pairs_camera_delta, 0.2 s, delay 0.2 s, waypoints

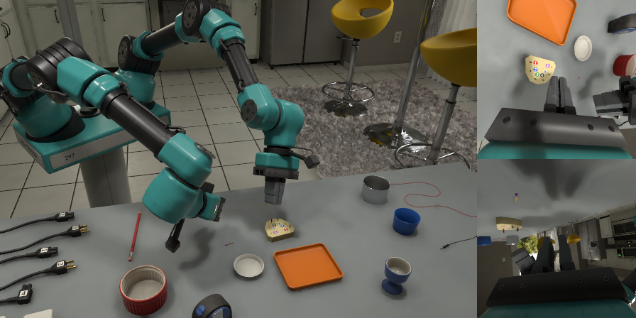R -57 110 898, 37 21 90, -88 -23 42, 12. L 81 92 910, -11 99 -2, -84 -11 -53, 1. Camera 1451, 1 -85 -53

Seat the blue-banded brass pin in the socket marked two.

R: position x=+12 y=-1 z=-10 rotation rx=-16.8 ry=+2.9 rz=-19.5 | L: position x=+25 y=+11 z=+1 rotation rx=+6.8 ry=-5.4 rz=-18.1 grip=-1
